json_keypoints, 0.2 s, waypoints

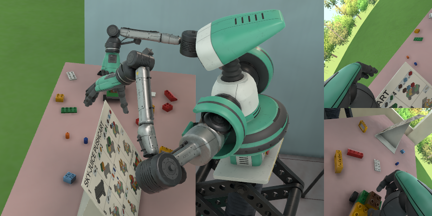R 614 -190 79, 0 0 -100, -41 91 0, 27, tips 15 18 125, 15 75 125, 6 44 65, -10 42 57, -22 41 52. L 416 269 322, 0 0 -100, -100 0 0, 96, tips 15 12 123, 21 -106 124, 4 -106 125, -12 -107 122, -28 -104 102. Base. Camera -177 1485 1251, 27 -78 -57, -92 -37 8
{"right": {"points": [614.3, -189.9, 198.8, 623.3, -211.4, 78.8, 604.4, -168.9, 78.8], "thumb": [15.1, 18.0, 124.6], "index": [14.9, 74.8, 125.1], "middle": [6.4, 44.3, 65.0], "ring": [-9.7, 42.5, 57.3], "little": [-22.0, 41.2, 52.2]}, "left": {"points": [415.9, 269.2, 442.0, 357.9, 269.1, 322.0, 473.9, 269.1, 321.9], "thumb": [15.1, 12.0, 123.1], "index": [21.1, -105.7, 124.2], "middle": [4.0, -106.2, 125.3], "ring": [-12.5, -106.9, 121.5], "little": [-28.1, -104.4, 102.2]}, "base": [0.0, 0.0, 0.000]}

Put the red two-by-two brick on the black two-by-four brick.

{"right": {"points": [614.7, -189.6, 218.8, 625.2, -215.8, 98.9, 602.5, -164.5, 98.8], "thumb": [15.2, 12.2, 124.5], "index": [15.0, 82.0, 125.0], "middle": [6.4, 44.3, 71.0], "ring": [-9.8, 39.5, 62.3], "little": [-21.0, 39.2, 58.2]}, "left": {"points": [415.6, 269.1, 441.9, 357.6, 269.1, 321.9, 473.6, 269.1, 321.9]}, "base": [0.7, -0.4, 0.000]}
